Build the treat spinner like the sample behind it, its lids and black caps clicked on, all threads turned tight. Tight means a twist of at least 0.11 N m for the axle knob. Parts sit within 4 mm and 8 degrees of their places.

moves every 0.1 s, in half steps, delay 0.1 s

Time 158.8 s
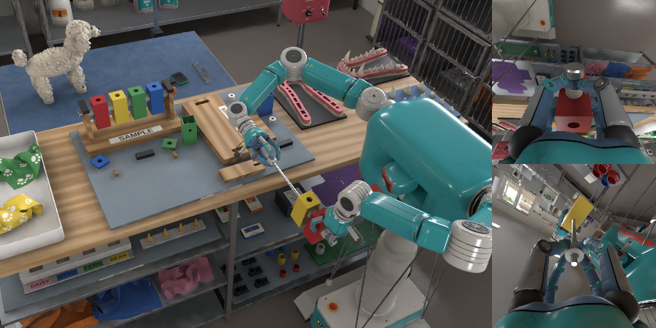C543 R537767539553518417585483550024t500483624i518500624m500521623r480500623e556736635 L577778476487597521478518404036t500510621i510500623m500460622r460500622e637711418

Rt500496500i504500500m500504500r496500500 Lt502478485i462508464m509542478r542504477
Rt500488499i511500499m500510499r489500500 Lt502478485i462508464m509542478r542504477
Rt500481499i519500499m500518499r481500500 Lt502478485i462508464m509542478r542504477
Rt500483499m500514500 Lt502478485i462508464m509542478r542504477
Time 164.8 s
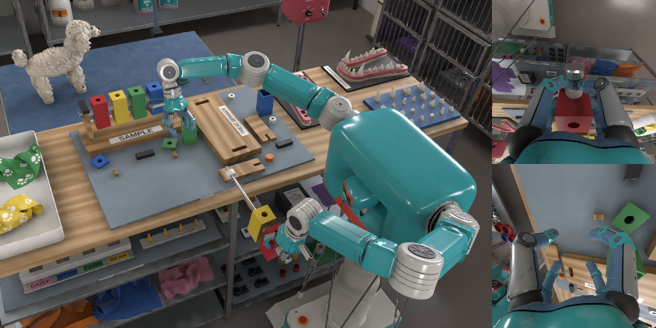C543 R455776585513597479527517595064t500461623i538500623m500539623r461500623e520728609 L543779459486597522477519404036t500510621i510500623m500460622r460500622e603711400

R447524567535464530500 Lt502478484i462508463m509541478r542505477
R467524544525476518500 Lt502478484i462508463m509541478r542505477
R485518522514488509500 Lt502478484i462508463m509541478r542505477
R495510507506494503500 Lt502478484i462508463m509541478r542505477
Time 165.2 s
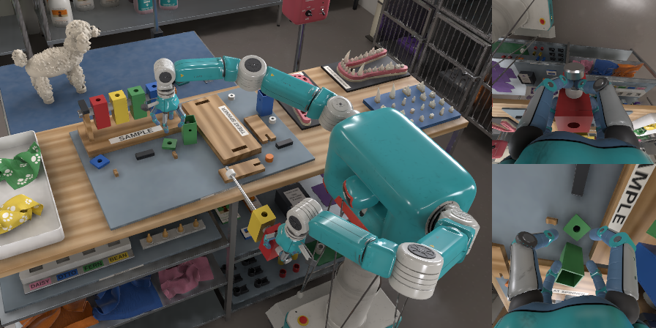C543 R446781596501600500506500600064t500461623i538500623m500539623r461500623e518729606 L543779459486597522477519404036t500510621i510500623m500460622r460500622e603711400

R500502503501498501500 Lt502478484i462508463m509541478r542505477
Lt502478484i462508463m509541478r542505477
Lt502478484i462508463m509541478r542505477
Lt502478484i462508463m509541478r542505477
Lt502478484i462508463m509541478r542505477
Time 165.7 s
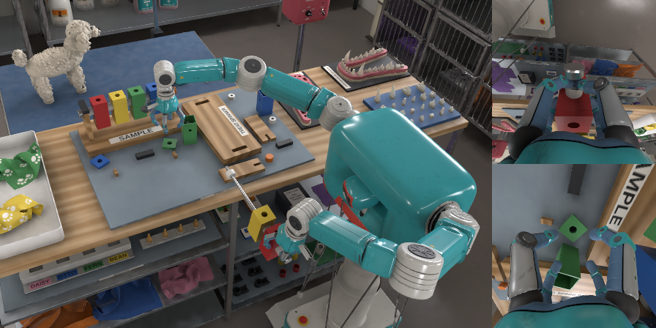C543 R446782596500600500505500600064t500461623i538500623m500539623r461500623e518730606 L543779459486597522477519404036t500510621i510500623m500460622r460500622e603711400

Lt502478484i462508463m509541478r542505477
Lt502478484i462508463m509541478r542505477
Lt502478484i462508463m509541478r542505477
Lt502478484i462508463m509541478r542505477
Lt502478484i462508463m509541478r542505477
Lt502478484i462508463m509541478r542505477
Lt502478484i462508463m509541478r542505477
Lt502478484i462508463m509541478r542505477
Lt502478484i462508463m509541478r542505477
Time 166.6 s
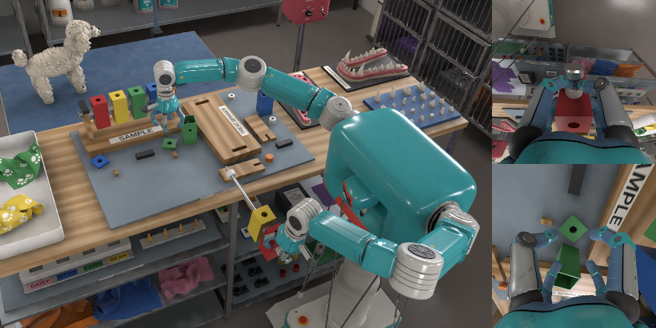C543 R446782596500600500505500600064t500461623i538500623m500539623r461500623e518730606 L543779459486597522477519404036t500510621i510500623m500460622r460500622e603711400

Lt502478484i462508463m509541478r542505477
Lt502478484i462508463m509541478r542505477
Lt502478484i462508463m509541478r542505477
Lt502478484i462508463m509541478r542505477
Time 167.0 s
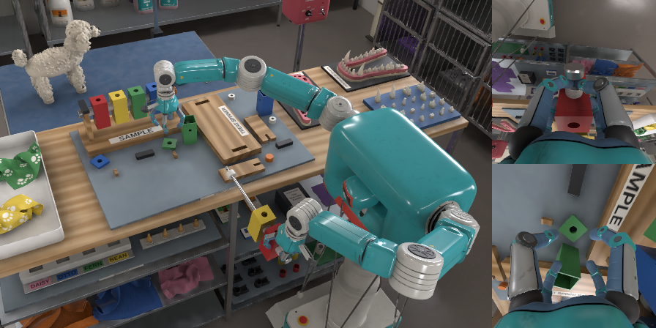C543 R446782596500600500505500600064t500461623i538500623m500539623r461500623e518730606 L543779459486597522477519404036t500510621i510500623m500460622r460500622e603711400

Lt502478484i462508463m509541478r542505477
R503500500 Lt502478484i462508463m509541478r542505477
R503504500500498500500 Lt502478484i462508463m509541478r542505477
R503510500 Lt502478484i462508463m509541478r542505477
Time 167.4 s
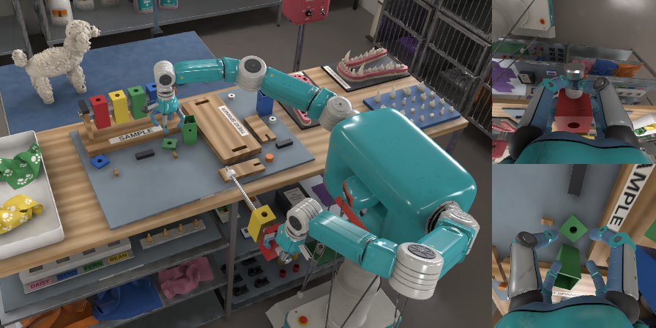C543 R446783596500600500505500600064t500461623i538500623m500539623r461500623e518730606 L543779459486597522477519404036t500510621i510500623m500460622r460500622e603711400

R503518500500498500500 Lt502478484i462508463m509541478r542505477
R503526500 Lt502478484i462508463m509541478r542505477
R503528500 Lt502478484i462508463m509541478r542505477
R503526500 Lt502478484i462508463m509541478r542505477
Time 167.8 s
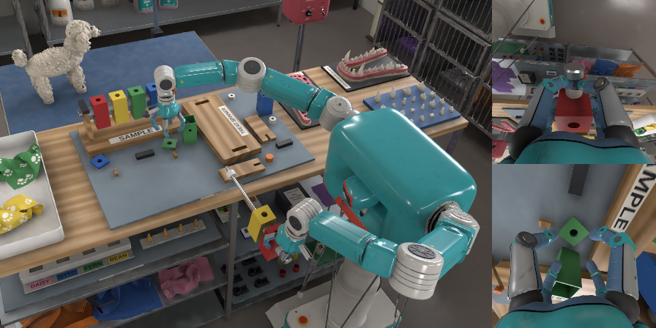C543 R446788596500600500504500600064t500461623i538500623m500539623r461500623e518732607 L543779459486597522477519404036t500510621i510500623m500460622r460500622e603711400

R503526500 Lt502478484i462508463m509541478r542505477
R503526500 Lt502478484i462508463m509541478r542505477
R501526501 Lt502478484i462508463m509541478r542505477
R501526501 Lt502478484i462508463m509541478r542505477
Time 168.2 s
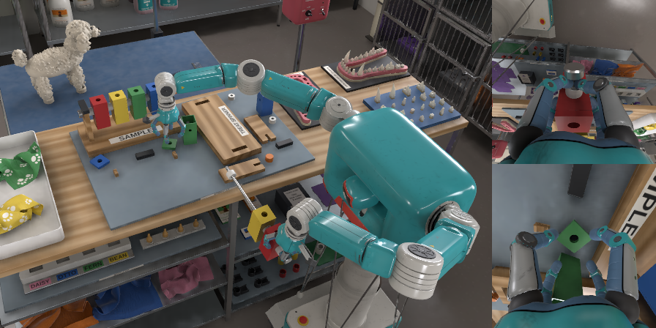C543 R446795596500600500504500600064t500461623i538500623m500539623r461500623e518735608 L543779459486597522477519404036t500510621i510500623m500460622r460500622e603711400

R501526501 Lt502478484i462508463m509541478r542505477
R503526500 Lt502478484i462508463m509541478r542505477
R503524500 Lt502478484i462508463m509541478r542505477
R501520501 Lt502478484i462508463m509541478r542505477
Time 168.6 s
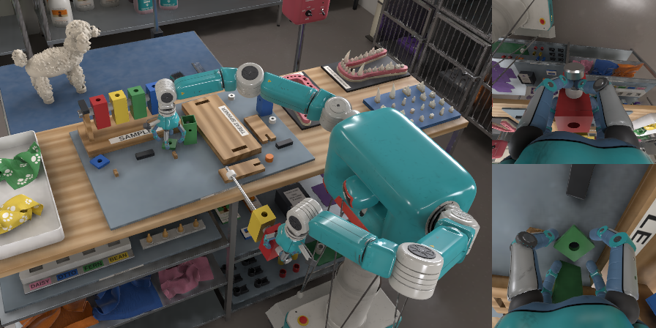C543 R446801596500600500504500600064t500461623i538500623m500539623r461500623e518738608 L543779459486597522477519404036t500510621i510500623m500460622r460500622e603711400

R501514501 Lt502478484i462508463m509541478r542505477
R501508501 Lt502478484i462508463m509541478r542505477
Lt502478485i462508463m509541479r542505477
Lt502478485i462508463m509541479r542505477
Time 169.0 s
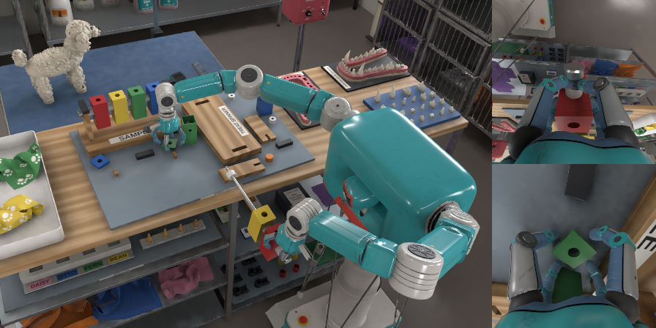C543 R446804596500600500504500600064t500461623i538500623m500539623r461500623e517739607 L543779459486597522477519404036t500510621i510500623m500460622r460500622e603711400

Lt502478484i462508463m509541478r542505477
Lt502478484i462508463m509541478r542505477
Lt502478484i462508463m509541479r542505477
Lt502478485i462508463m509541479r542505477
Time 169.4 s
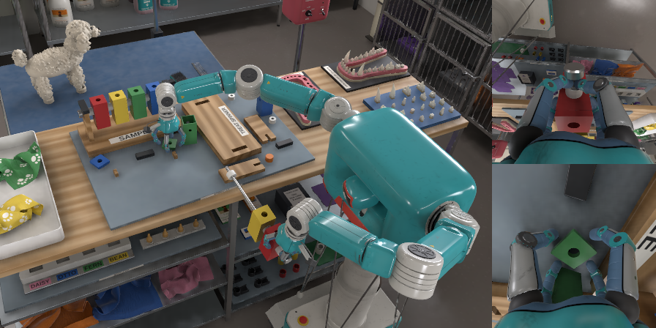C543 R446804596500600500504500600064t500461623i538500623m500539623r461500623e517739607 L543779459486597522477519404036t500510621i510500623m500460622r460500622e603711400

Lt502478485i462508463m509541479r542505477
Rt500503500i498500500m500498500r502500500 Lt502478484i462508463m509541479r542505477
Rt500505500i495500500m500495500r505500500 Lt502478484i462508463m509541479r542505477
Rt500505500 Lt502478484i462508463m509541479r542505477
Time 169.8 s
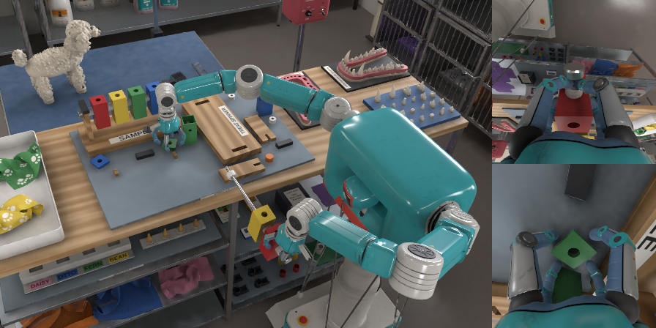C543 R446804596500600500504500600060t500464623i537500623m500537623r463500623e517739607 L543779459486597522477519404036t500510621i510500623m500460622r460500622e603711401

Rt500505500i495500500m500495500r504500500 Lt502478485i462508463m509541479r542505478
Rt500505500i495500500m500495500r504500500 Lt502478485i462508463m509541479r542505478
Rt500505500i495500500m500495500r504500500 Lt502478484i462508463m509541479r542505477
Rt500505500i495500500m500495500r504500500 Lt502478484i462508463m509541479r542505477
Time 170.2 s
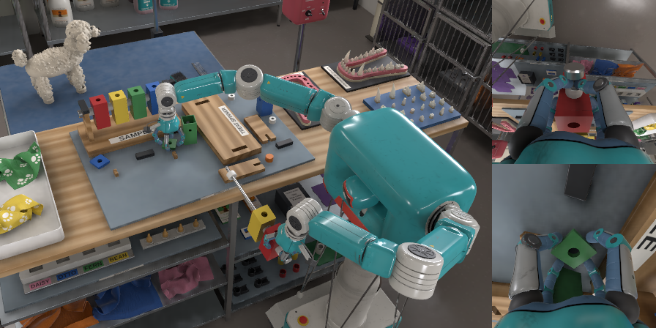C543 R446804596500600500504500600049t500470623i531500623m500532623r468500623e517739607 L543779459486597522477519404036t500510621i510500623m500460622r460500622e603711401

Rt500501500i495500500m500499500r504500500 Lt502478484i462508463m509541479r542505477
Rt500504499i495500499m500494499 Lt502478485i462508463m509541479r542505478
Rt500519492i475500489m500474489r524500490 Lt502478485i462508463m509541479r542505478
Rt500531483i460500475m500459474r540500476 Lt502478484i462508463m509541479r542505477
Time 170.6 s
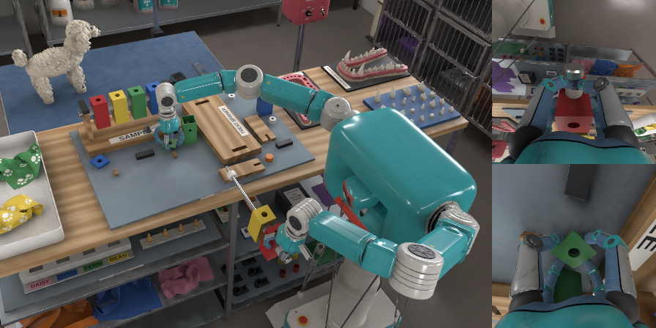C543 R446804596500600500504500600045t500472623i529500623m500530623r470500623e517739607 L543779459486597522477519404036t500510621i510500623m500460622r460500622e603711401

Rt500535478i455500466m500454465r545500467 Lt502478484i462508463m509541479r542505477
Ri456500467 Lt502478485i462508463m509541479r542505478
R503492500m500455467r544500468 Lt502478485i462508463m509541479r542505478
R503484500r544500469 Lt502478485i462508463m509541479r542505478
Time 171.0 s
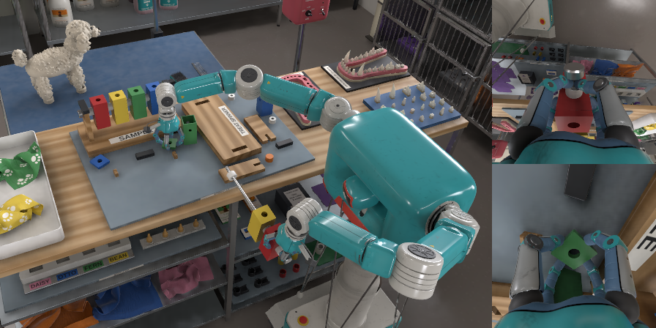C543 R446804596500600500504500600043t500473622i528500622m500529622r471500622e518739607 L543779459486597522477519404036t500510621i510500623m500460622r460500622e603711401

R503468497e500478497 Lt502478484i462508463m509541479r542505477
R502454493 Lt502478484i462508463m509541479r542505477
R502438482 Lt502478485i462508463m509541479r542505478
R504430475 Lt502478485i462508463m509541479r542505478
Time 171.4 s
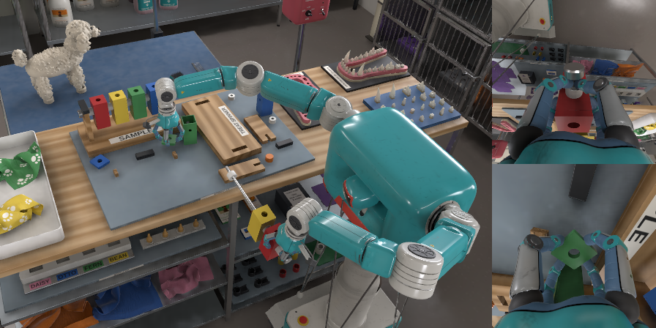C543 R446795594500600500504500600043t500473622i528500622m500529622r471500622e518734607 L543779459486597522477519404036t500510621i510500623m500460622r460500622e603711400

R506424468500498500500 Lt502478485i462508463m509541479r542505478
R510426467501496501500 Lt502478484i462508463m509541479r542505477
R522432485504492504500 Lt502478484i462508463m509541479r542505477
R536440513505484509500 Lt502478485i462508463m509541479r542505478
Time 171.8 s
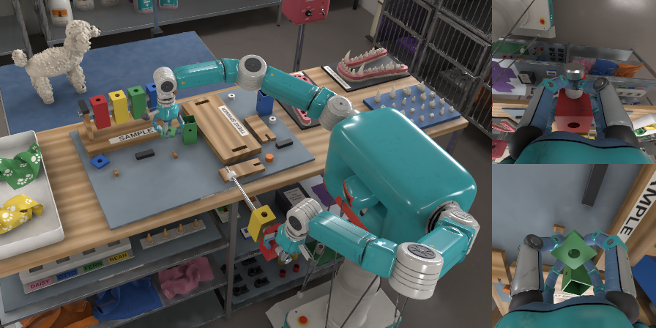C543 R449780588498600502500498600043t500473622i528500622m500529622r471500622e520726607 L543779459486597522477519404036t500510621i510500623m500460622r460500622e603711401

R552452548509474513500 Lt502478485i462508463m509541479r542505478
R563466570513468518500 Lt502478485i462508463m509541479r542505478
R560482569512470516500 Lt502478485i462508463m509541479r542505478
R550494555509476510500 Lt502478485i462508463m509541479r542505478
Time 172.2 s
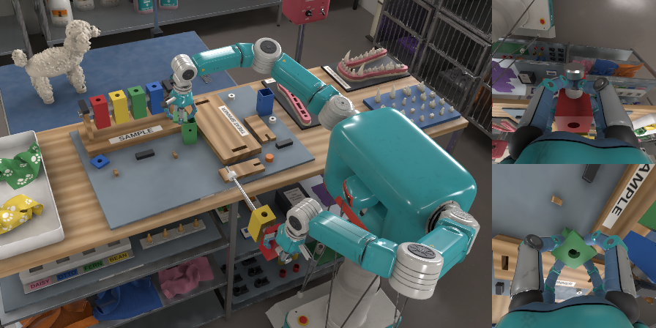C543 R460772601486599508480489597043t500473622i528500622m500529622r471500622e534721627 L543778459486597522477519404036t500510621i510500623m500460622r460500622e603711400

R531502534505484506500 Lt502478485i462508463m509541479r542505478
R513506515503492503500 Lt502478485i462508463m509541479r542505478
R505504506 Lt502478485i462508463m509541479r542505478
Lt502478485i462508463m509541479r542505478
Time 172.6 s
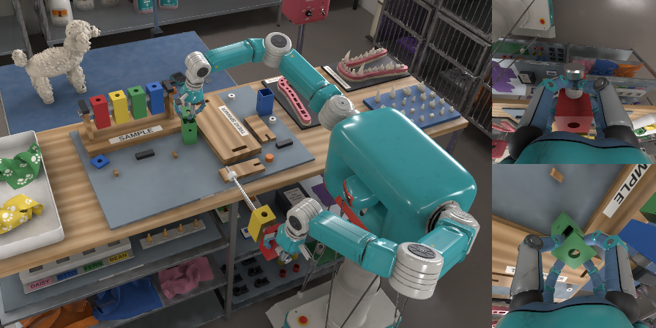C543 R464774605482598510473485595043t500473622i528500622m500529622r471500622e539721632 L543779459486597522477519404036t500510621i510500623m500460622r460500622e603711400

Lt502478485i462508463m509541479r542505478
Lt502478485i462508463m509541479r542505478
Lt502478485i462508463m509541479r542505478
Lt502478485i462508463m509541479r542505478
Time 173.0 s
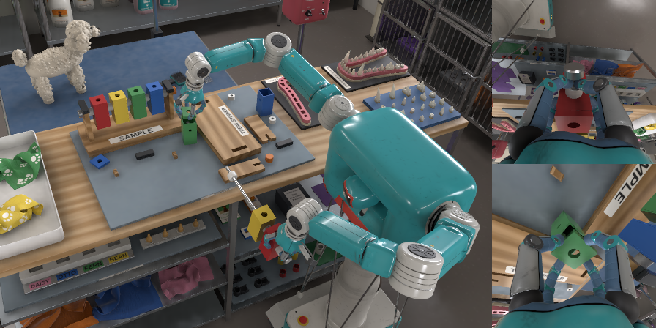C543 R464774606482598510473485595043t500473622i528500622m500529622r471500622e539721632 L543779459486597522477519404036t500510621i510500623m500460622r460500622e603711401

Lt502478485i462508463m509541479r542505478
Lt502478485i462508463m509541479r542505478
Lt502478485i462508463m509541479r542505478
Lt502478485i462508463m509541479r542505478
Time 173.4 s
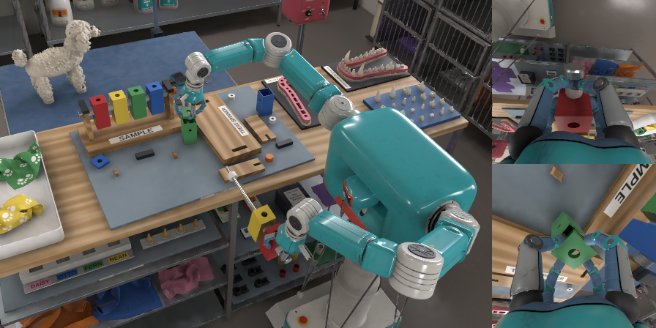C543 R464774606482598510474485595043t500473622i528500622m500529622r471500622e539721632 L543779459486597522477519404036t500510621i510500623m500460622r460500622e603711401

Lt502478485i462508463m509541479r542505478
Lt502478485i462508463m509541479r542505478
Lt502478485i462508463m509541479r542505478
Lt502478485i462508463m509541479r542505478
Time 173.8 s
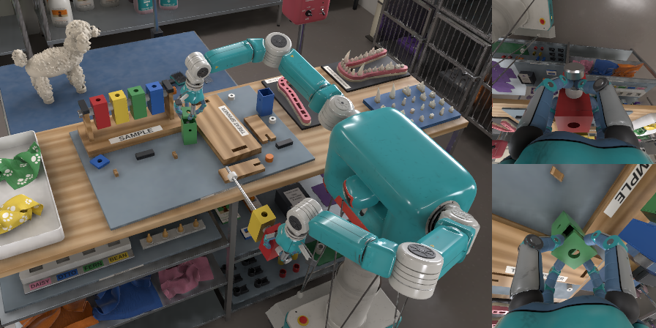C543 R464774606482598510474485595043t500473622i528500622m500529622r471500622e539721632 L543779459486597522477519404036t500510621i510500623m500460622r460500622e603711401

Lt502478485i462508463m509541479r542505478
Lt502478485i462508463m509541479r542505478
Lt502478485i462508463m509541479r542505478
Lt502478485i462508463m509541479r542505478
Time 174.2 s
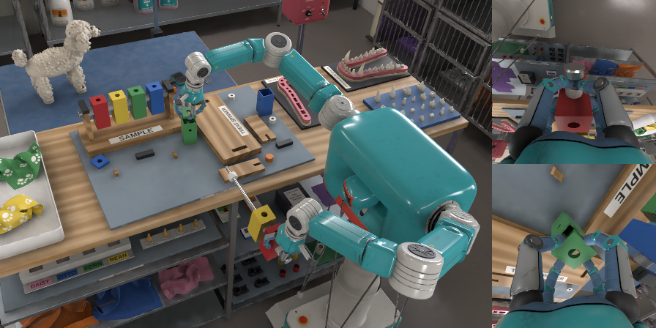C543 R464774605482598510473485595043t500473622i528500622m500529622r471500622e539721632 L543779459486597522477519404036t500510621i510500623m500460622r460500622e603711401

Lt502478485i462508463m509541479r542505478
Lt502478485i462508463m509541479r542505478
Lt502478485i462508463m509541479r542505478
Lt502478485i462508463m509541479r542505478
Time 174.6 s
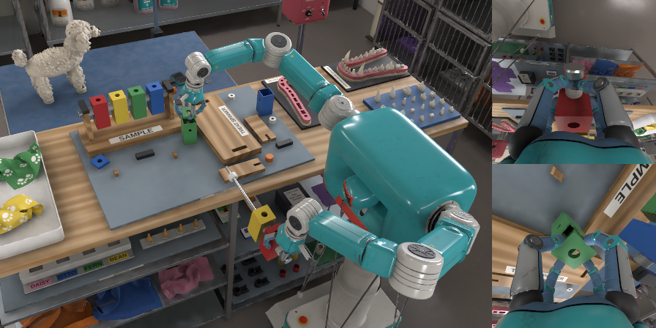C543 R464774605482598510473485595043t500473622i528500622m500529622r471500622e539721632 L543779459486597522477519404036t500510621i510500623m500460622r460500622e603711401

Lt502478485i462508463m509541479r542505478
Lt502478485i462508463m509541479r542505478
Lt502478485i462508463m509541479r542505478
Lt502478485i462508463m509541479r542505478
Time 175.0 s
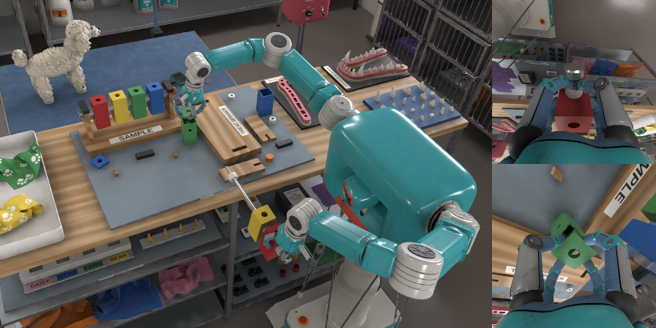C543 R464774606482598510474485595043t500473622i528500622m500529622r471500622e539721632 L543779459486597522477519404036t500510621i510500623m500460622r460500622e603711401

Lt502478485i462508463m509541479r542505478
Lt502478485i462508463m509541479r542505478
Lt502478485i462508463m509541479r542505478
R501500501 Lt502478485i462508463m509541479r542505478
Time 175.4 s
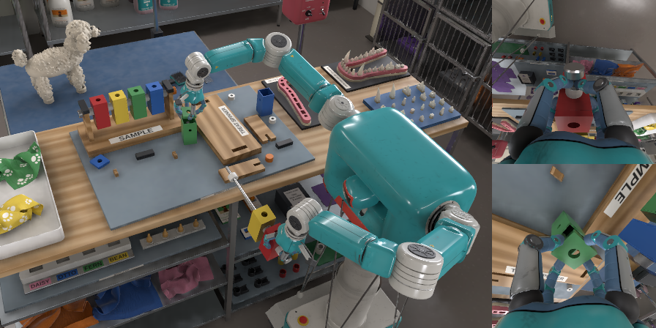C543 R464774606482598510474485595043t500473622i528500622m500529622r471500622e539721632 L543779459486597522477519404036t500510621i510500623m500460622r460500622e603711401

R501504501 Lt502478485i462508463m509541479r542505478
R501508501 Lt502478485i462508463m509541479r542505478
R500510500 Lt502478485i462508463m509541479r542505478
R500512500 Lt502478485i462508463m509541479r542505478
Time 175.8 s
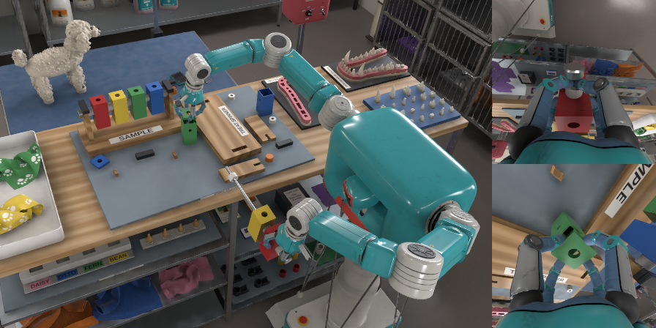C543 R464776606482598510473485595043t500473622i528500622m500529622r471500622e539721632 L543779459486597522477519404036t500510621i510500623m500460622r460500622e603711401

R501510501 Lt502478485i462508463m509541479r542505478
R504508502 Lt502478485i462508463m509541479r542505478
R506504500 Lt502478485i462508463m509541479r542505478
R507500499 Lt502478485i462508463m509541479r542505478
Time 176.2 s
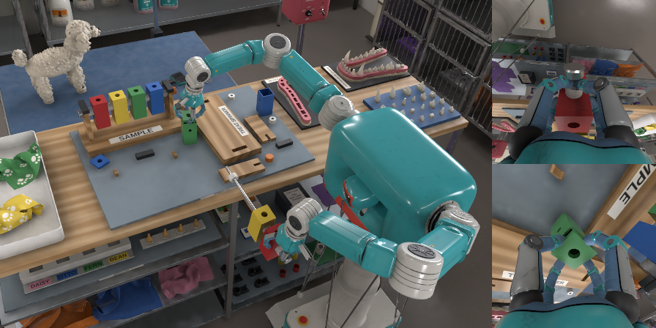C543 R464778606482598510474485595043t500473622i528500622m500529622r471500622e539722632 L543779459486597522477519404036t500510621i510500623m500460622r460500622e603711401

R510496496 Lt502478485i462508463m509541479r542505478
R510498496499500496500 Lt502478485i462508463m509541479r542505478
R503500500494500487500 Lt502478485i462508463m509541479r542505478
R497502503488500478500 Lt502478485i462508463m510541479r542505478
